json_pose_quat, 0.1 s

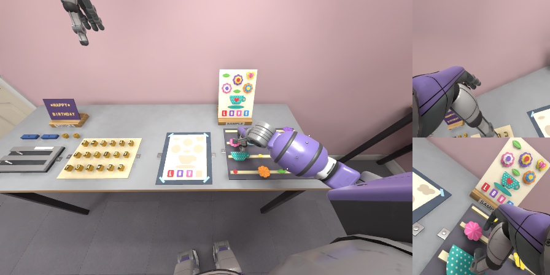R 438 -251 53, 0 0 -100, 98 -17 -1, 26, tips 16 18 107, 16 76 107, 6 43 74, -10 40 66. L 552 182 492, 0 0 -100, -100 0 0, 96, tips 15 12 123, 21 -106 124, 4 -106 125, -13 -107 122. Base. Head -11 52. Camera 87 -15 595, 61 -12 -78, -20 -98 0
{"right": {"position": [0.438, -0.251, 0.053], "rotation": [0.003, -0.766, -0.643, 0.000], "gripper": 0.026, "thumb": [0.016, 0.018, 0.107], "index": [0.016, 0.076, 0.107], "middle": [0.006, 0.043, 0.074], "ring": [-0.010, 0.040, 0.066]}, "left": {"position": [0.552, 0.182, 0.492], "rotation": [0.001, 0.707, -0.707, 0.002], "gripper": 0.096, "thumb": [0.015, 0.012, 0.123], "index": [0.021, -0.106, 0.124], "middle": [0.004, -0.106, 0.125], "ring": [-0.013, -0.107, 0.122]}, "base": [0.000, 0.000, 0.000], "head": [-0.198, 0.900]}

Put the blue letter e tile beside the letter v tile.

{"right": {"position": [0.452, -0.299, 0.046], "rotation": [0.003, -0.768, -0.640, 0.001], "thumb": [0.016, 0.019, 0.107]}}
